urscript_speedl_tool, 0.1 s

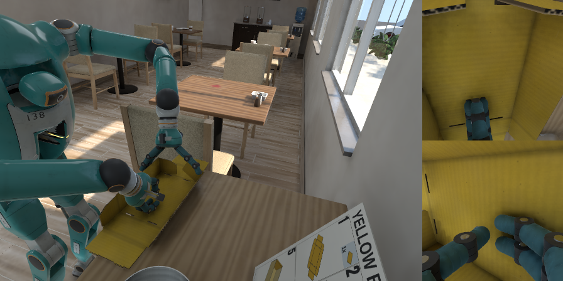R -142 530 576, 22 79 57, -27 61 -74, 4, tips 0 -11 146, 12 10 147, -12 10 147. L -102 487 645, 7 92 -40, 90 -23 -36, 126, tips 0 102 126, 12 -103 128, -12 -102 129. Base. Camera 553, 3 48 87, 100 -6 0

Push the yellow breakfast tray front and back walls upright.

speedl(in_tool([0.000, 0.000, 0.000, 0.00, 0.00, 0.00]), a=5) # right
rq_move(219) # right
set_thumb([0.000, 0.000, 0.000]) # right
set_index([0.000, 0.000, 0.000]) # right
set_middle([0.000, 0.000, 0.000]) # right
speedl(in_tool([0.028, -0.016, 0.052, 0.59, 0.07, -0.19]), a=5) # left
rq_move(0) # left
set_thumb([0.000, 0.000, 0.000]) # left
set_index([0.000, 0.000, 0.000]) # left
set_middle([0.000, 0.000, 0.000]) # left
set_base([0.000, 0.000, 0.00])
